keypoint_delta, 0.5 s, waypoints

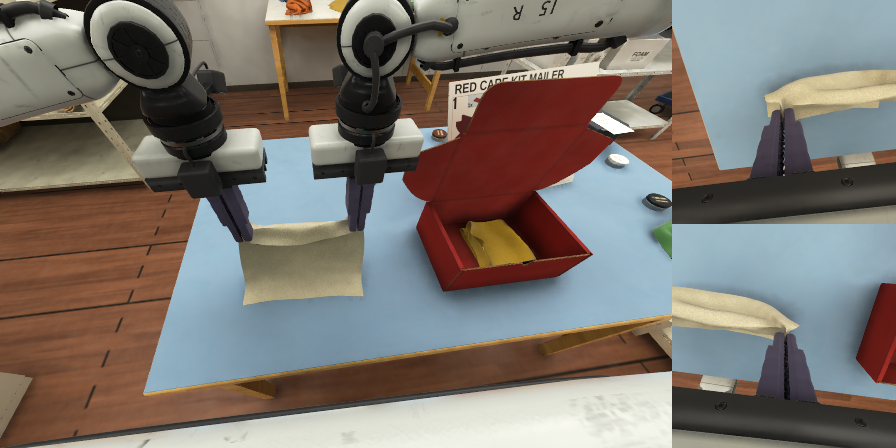R 34 320 258, 0 100 -1, 99 0 14, 2. L -151 320 236, 0 100 0, 99 0 13, 3. Base. Head -6 52. Camera 488, 0 78 62, 100 0 0

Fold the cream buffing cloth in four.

R494516541505501502497501501 L494515541504501501495501500 B500500500
